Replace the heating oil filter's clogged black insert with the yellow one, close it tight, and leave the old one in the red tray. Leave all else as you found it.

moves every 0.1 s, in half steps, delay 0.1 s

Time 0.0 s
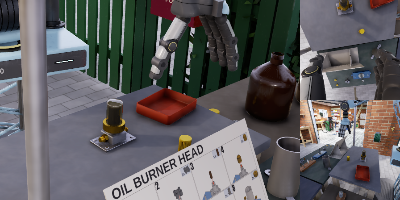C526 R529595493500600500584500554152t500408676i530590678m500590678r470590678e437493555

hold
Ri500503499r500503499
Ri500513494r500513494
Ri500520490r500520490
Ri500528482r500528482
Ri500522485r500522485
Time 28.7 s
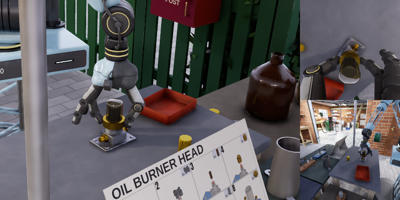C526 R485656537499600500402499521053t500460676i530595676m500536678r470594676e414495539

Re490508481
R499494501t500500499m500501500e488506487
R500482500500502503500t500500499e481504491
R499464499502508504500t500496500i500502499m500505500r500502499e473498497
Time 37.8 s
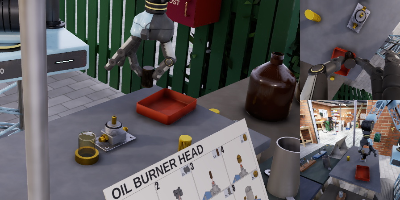C526 R510632573495600501405495532025t500473675i530608670m500521677r470595675e424502531

R557516580503502500500e588526503
R548536569501504499500i500499500r500499501e586526509
R539554559
R523562537i500499501
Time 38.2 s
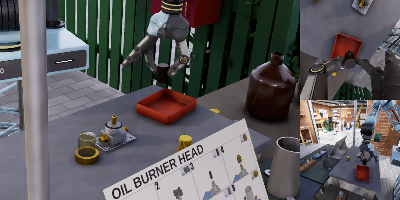C526 R520639588495600501406494534025t500473675i530607671m500521677r470595676e442508533

R511556515i500495503
R501534501
R499514499i500498501
Ri500499501
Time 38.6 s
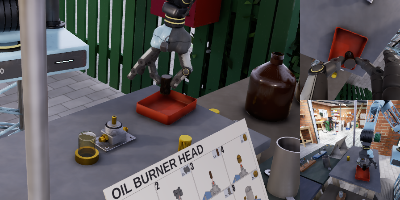C526 R522647589495600502406495534025t500473675i530603673m500521677r470594676e449511532

Ri500498501
R499498499500502500500i500499500
R498498490i500502498
R497498476i500500499
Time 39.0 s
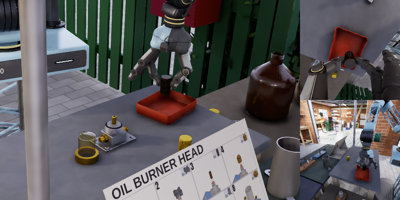C526 R521647589495600502406495535025t500473675i530602673m500521677r470594676e448511532

R497500468i500497502
R497500470i500494503
R498500482
hold
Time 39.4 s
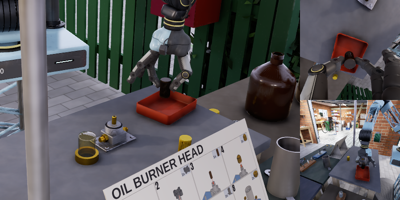C526 R521647583495600502406495535025t500473675i530598675m500521677r470594676e445511530

Ri500498501
R500498500
hold
hold
R506500511
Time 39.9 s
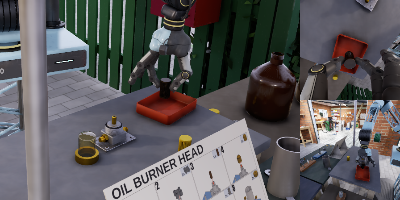C526 R521647583495600502406495535025t500473675i530596676m500521677r470594676e445511530

R513500522
R516500525
R514500520
R506498511
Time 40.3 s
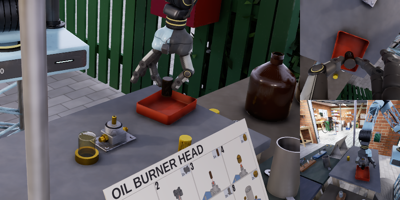C526 R523647587495600502406495535025t500473675i530596676m500521677r470594676e449512532

hold
hold
R500500500
R501504501t500528489i500499500m500459478
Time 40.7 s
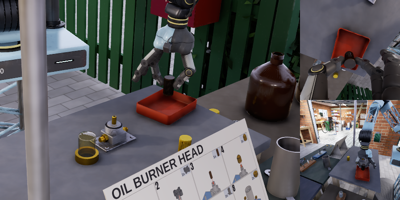C526 R524647588495600502406495535025t500473675i530596676m500521677r470594676e449512532

R500524500t500525490m500463481
R500544500t500523492m500466484
R500556500t500521492i500499500m500468485
R500554500t500520493m500469486
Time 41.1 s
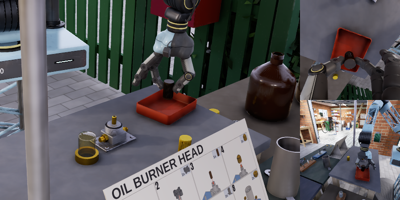C526 R524653588495600502406495535025t500473675i530595676m500522677r470594676e454515531

R500540500t500519493m500471487
R500524500t500519494m500472488
R500512500
R499504499t500518494m500473488
